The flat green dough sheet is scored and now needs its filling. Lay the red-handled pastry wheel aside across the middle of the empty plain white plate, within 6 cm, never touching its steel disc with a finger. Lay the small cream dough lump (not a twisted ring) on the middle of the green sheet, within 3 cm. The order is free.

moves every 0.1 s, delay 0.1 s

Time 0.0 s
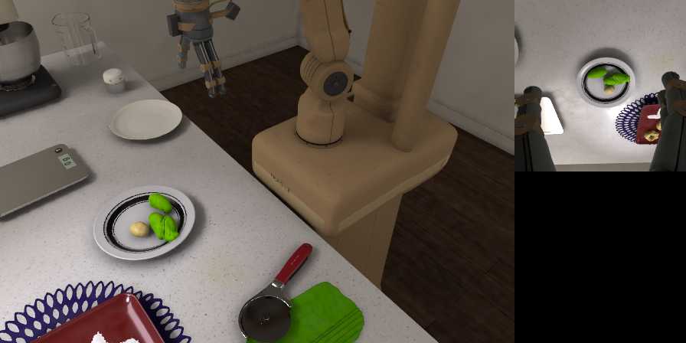C541 R477590420500600500561500420106t500437622i510562623m490562623e526545437

R499500500
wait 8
R499501500
R502505495500499500500t500506500i500494500m500494500
R507510488500498500500t500512500i500489500m500489500
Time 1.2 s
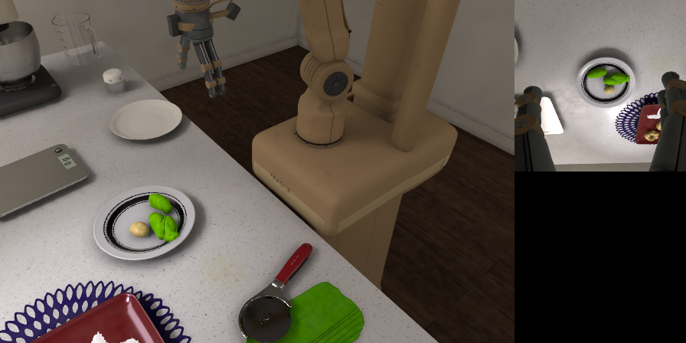C541 R477591420500600500561500420106t500437622i510562623m490562623e526545437

R514517478500497500500t500511500i500489500m500489500
R520524468500496500500t500509499i500490499m500490499
R523528463499495499500t500507499i500490498m500490498
R524529462499494499500t500506500i500489495m500489495
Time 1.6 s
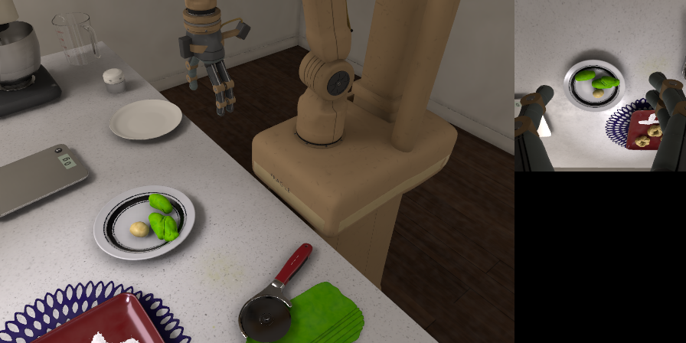C541 R484599408499600501565501424083t500450622i510548623m490548623e530544436

R525530462499494499500t500506499i500487489m500487489
R525530461499494500500t500506497i500488488m500488488
R525530461499495500500t500507493i500496494m500496494
R525529461498495499500t500508490i500497495m500497495
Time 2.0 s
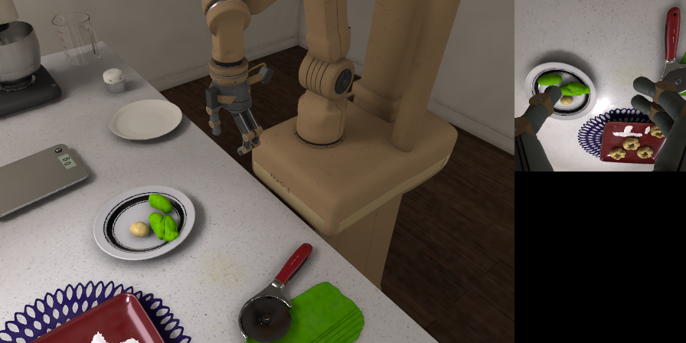C541 R496612391499600502571502430059t500458620i510532612m490532612e529545429

R525530462498494499500t500505494
R524530462498494499500t500503496
R523531463499495499500t500502497
R522533465499495499500t500503496
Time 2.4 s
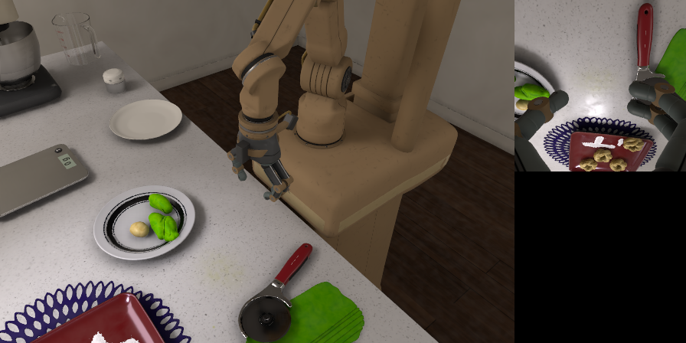C541 R507626375499600501577501436050t500465612i510530609m490530609e528550417

R519537469498495499500t500503497
R515540475498496499500t500502502i500498500m500498500
R511542482t500500501i500501500m500501500
R506541489498498500500t500501498i500501500m500501500
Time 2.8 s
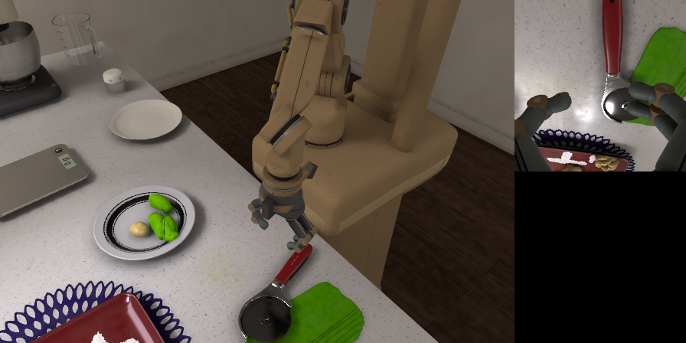C541 R515642362500600501580501441047t500468610i510529609m490529609e527559404

R502533495t500501497
R500522498
R499511500
hold
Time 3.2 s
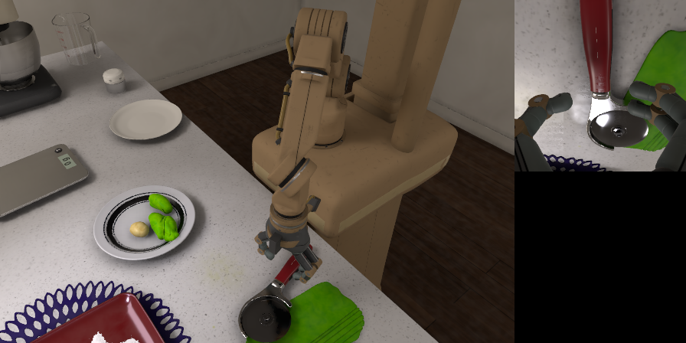C541 R516655360500600500581500442047t500469608i510530609m490530609e527564399

hold
hold
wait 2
R498500501
hold
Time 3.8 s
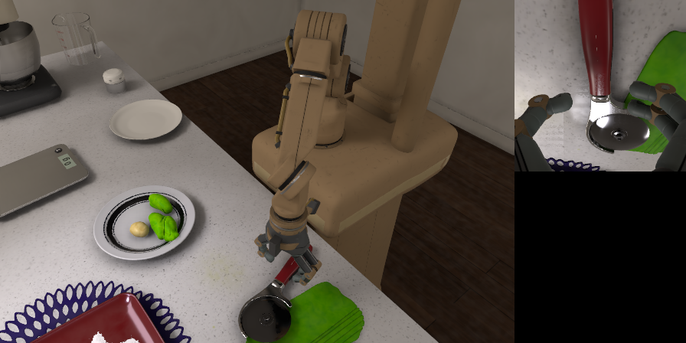C541 R516655360500600500581500442047t500469608i510530609m490530609e527563399

hold
hold
R499504500t500504500i500495500m500495500
R498508501t500506499i500497499m500497499
R498513501t500503500i500498500m500498500
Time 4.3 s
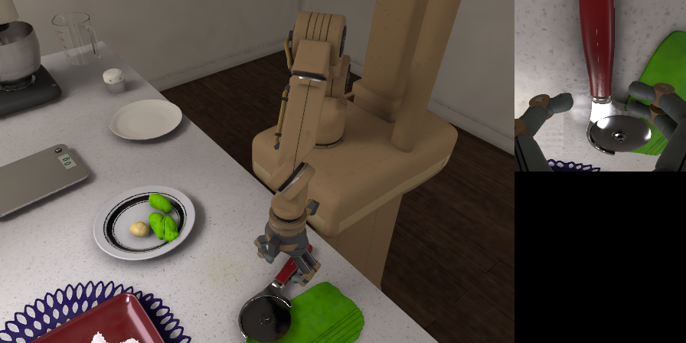C541 R516657360500600500581500442041t500472608i510528609m490528609e526564399

R498516501t500501500i500499500m500499500
R499515501t500506499i500494499m500494499
R499510500t500503501i500496501m500496501
R499504500t500504499i500496499m500496499
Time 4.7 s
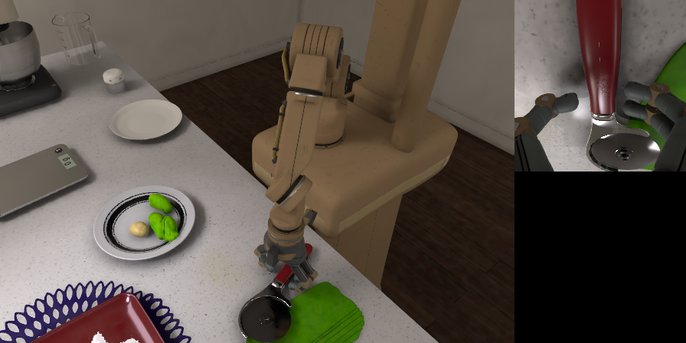C541 R516663360500600500581500442033t500477607i510524608m490524608e525568396

R499501501t500498501i500499501m500499501
Rt500501499i500497499m500497499
Rt500506498i500493498m500493498
Rt500503501i500496501m500496501
Rt500503501i500501501m500496501
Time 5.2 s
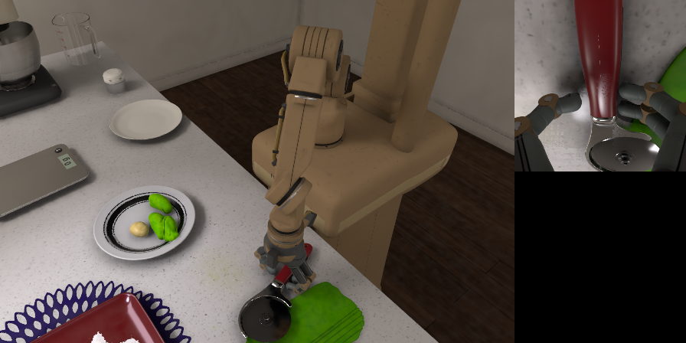C541 R516663360500600500581500442025t500480607i510520608m490519608e525568396

Rt500502501m500497501
Rm500498500
Rt500503500m500501500
Rt500502499i500497499m500498499
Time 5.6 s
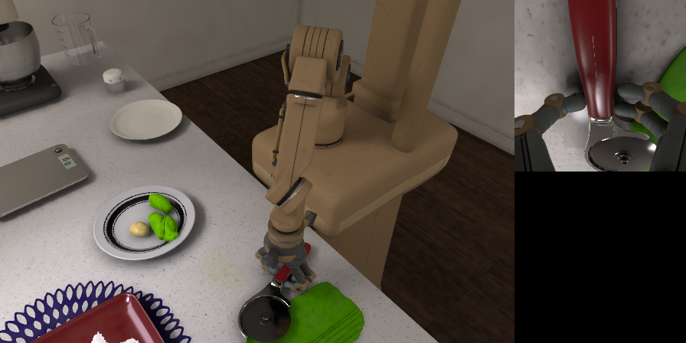C541 R516663360500600500581500442023t500482608i510521609m490518609e525568396

Rt500508496i500492497m500492497
Rt500513492i500487495m500486494
Rt500514492i500488495m500486493
Rt500515491m500485493
R499496501i500489496
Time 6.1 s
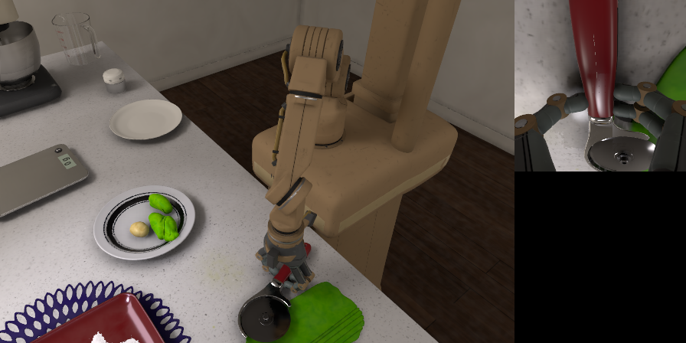C541 R516663360500600500581500442018t500483608i510516607m490516608e525568396

R499492501t500516490
R499484500
R499476500
R500473501
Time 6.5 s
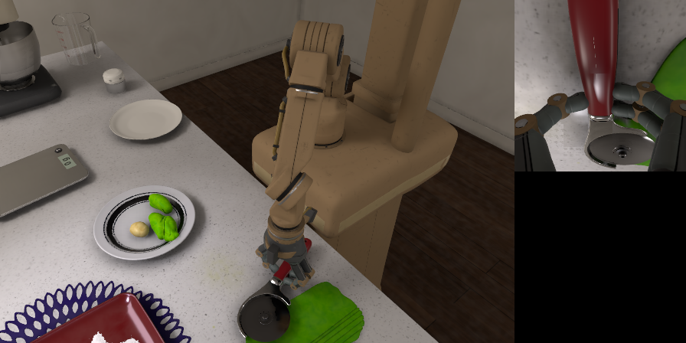C541 R516658360500600500581500442018t500484609i510516608m490515609e526564399

R499474501
R499480500
R499487500
hold
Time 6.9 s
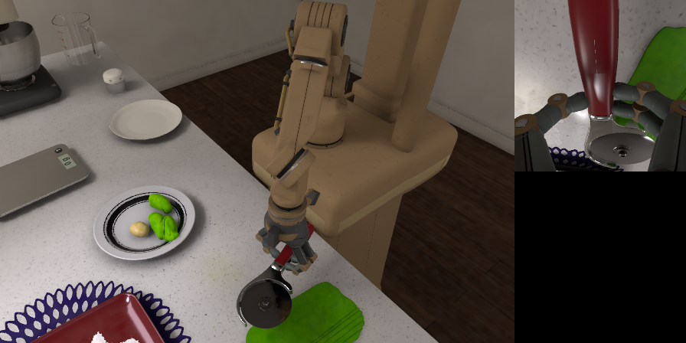C541 R516649360500600500581500442018t500484609i510516608m490515609e527560402

hold
hold
R494498507
R487497515500501500500
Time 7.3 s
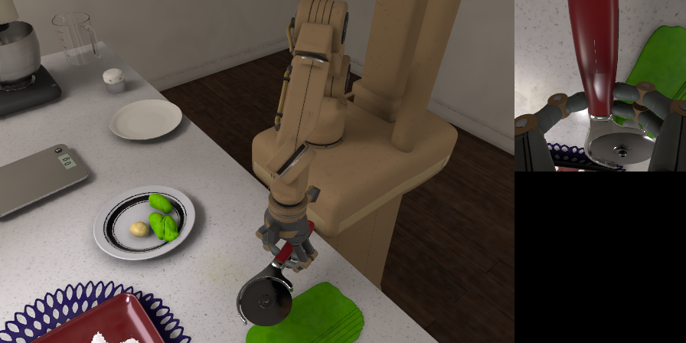C541 R515648360500600500581500442018t500484609i510516608m490515609e527560403

R478496525501502501500
R469495534501503502500
R465494540501504503500
R464494542501504503500
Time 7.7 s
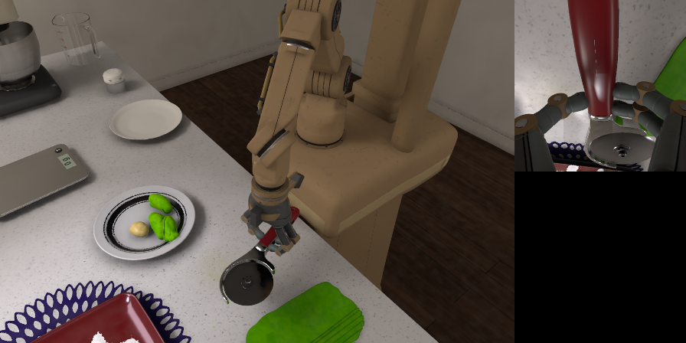C541 R505646372499600500579501439018t500484609i510516608m490515609e523555411

R463494542501504503500
R463494543502504503500
R464495543502504503500
R464495544502504503500
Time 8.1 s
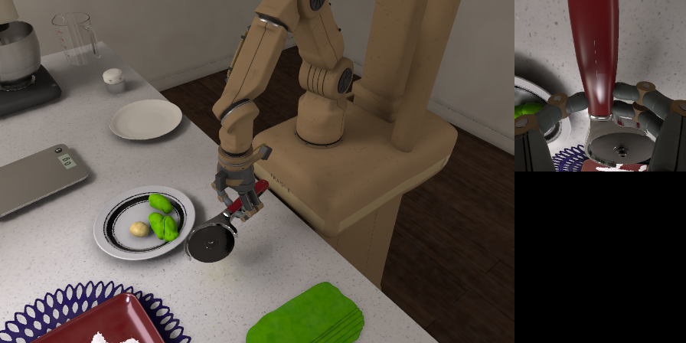C541 R489644391495600501575504434018t500484609i510516608m490515609e518551421

R465496544502504504500
R465496545502504504500
R466496545502503503500
R466497546502504503500
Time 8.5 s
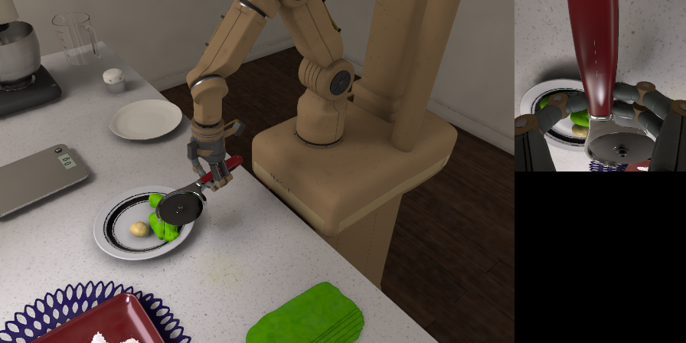C541 R475642410491600503571508430018t500484609i510516608m490515609e513551429

R467498546502504503500
R468499547501504504500
R469499548501504504500
R469500548502504503500t500516488
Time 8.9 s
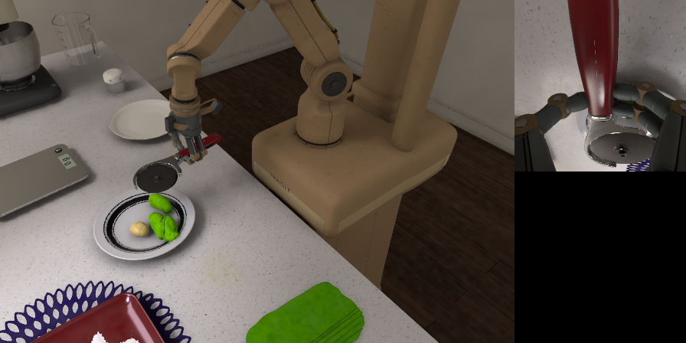C541 R461642430488599504567511426018t500484609i510516608m490515609e508553437

R470501548502504503500
R472501549502504503500
R473502550502504503500
R474503550502504503500
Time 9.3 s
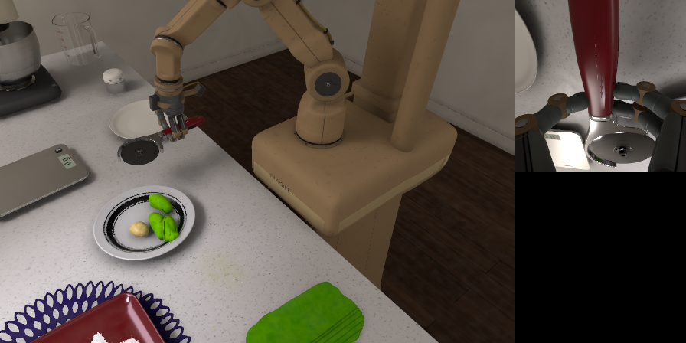C541 R449642451485599506562514423018t500484608i510516608m490516609e500558445

R475503550502504504500
R475503548502504504500
R477503544502503503500
R480503540502503502500
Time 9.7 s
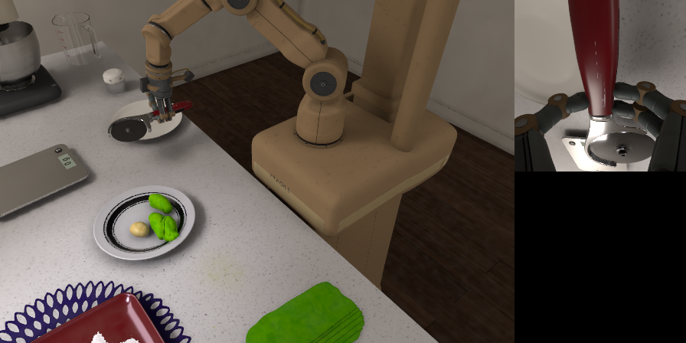C541 R438644472482598508557517419017t500484608i510516608m490516609e494567455

R482504535501503502500
R483506531501503503500
R485510527
R488515522501502502500
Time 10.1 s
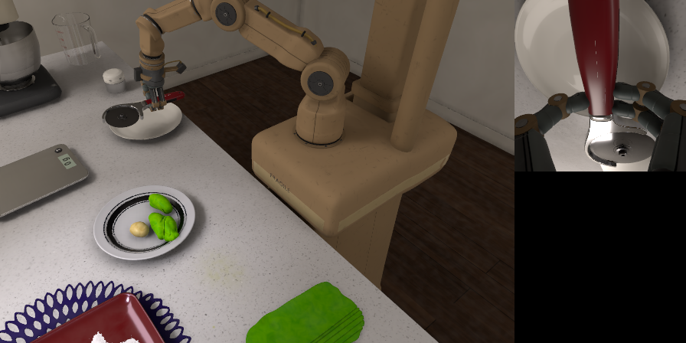C541 R431646487480597510553519417017t500484608i510516608m490516609e490579462

R491521514
R495525507
R497521502
R498513500
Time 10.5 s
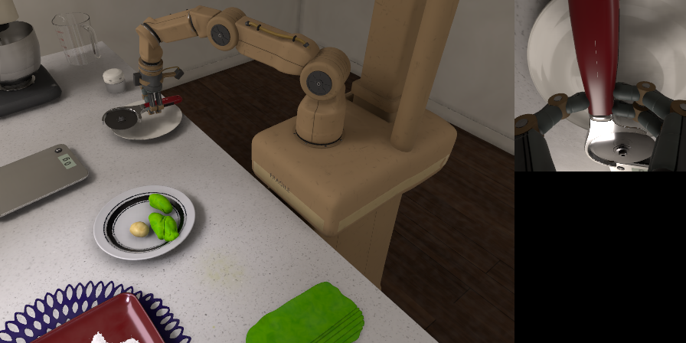C541 R428656492479597510552520417017t500484608i510516608m490516609e487589465

R499506499
hold
hold
Rt500512492i500492498m500488494
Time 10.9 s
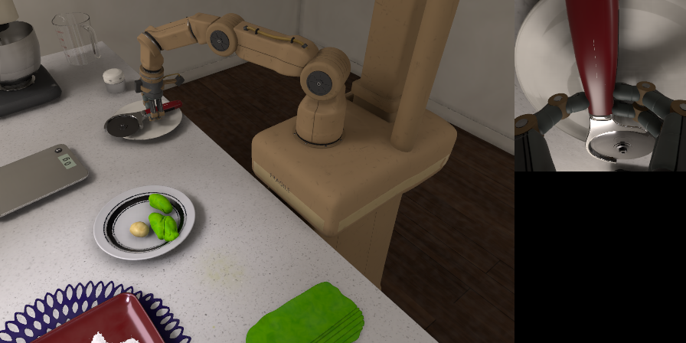C541 R428658492479597511552520417017t500484608i510516608m490516609e487590465

Rt500504497i500497499m500496498
Rt500499500i500501500m500501500
R499501500t500499500
Rt500498500i500502500m500502500
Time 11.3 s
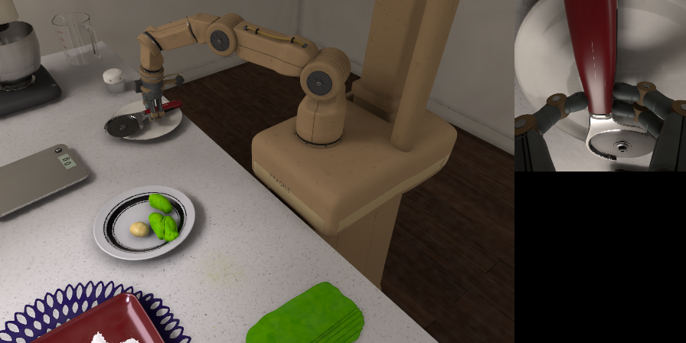C541 R428658492479597511552520417020t500482609i510517608m490516609e487590465

Rt500498500i500502500m500503500
Rt500494500i500506500m500506500
Ri500506501
Ri500504501m500503500
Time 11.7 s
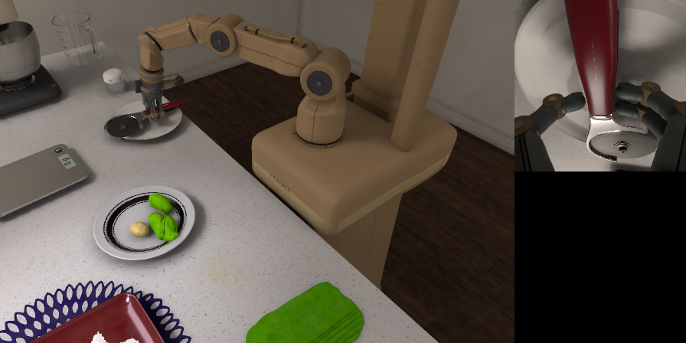C541 R428658492479597511552520417030t500478609i510522608m490521609e487590465

Rt500499500i500500501
R500498500t500499500i500500501m500502500
R500492500t500494500i500506500m500507500
R500483499t500492500i500508500m500509500
